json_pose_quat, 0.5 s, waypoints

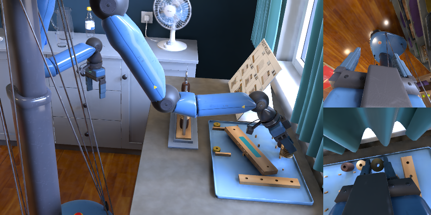R 608 -584 91, 49 -42 -76, -65 -76 0, 37. L 256 233 64, 0 0 -100, 10 -100 0, 94. Base. Camera -476 -1188 832, 55 69 -47, 80 -60 4
{"right": {"position": [0.608, -0.584, 0.091], "rotation": [0.120, 0.879, -0.328, 0.323], "gripper": 0.037}, "left": {"position": [0.256, 0.233, 0.064], "rotation": [0.002, 0.999, 0.050, 0.001], "gripper": 0.094}, "base": [0.000, 0.000, 0.000]}

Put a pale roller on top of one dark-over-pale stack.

{"right": {"position": [0.568, -0.418, 0.162], "rotation": [0.120, 0.879, -0.328, 0.324], "gripper": 0.027}}
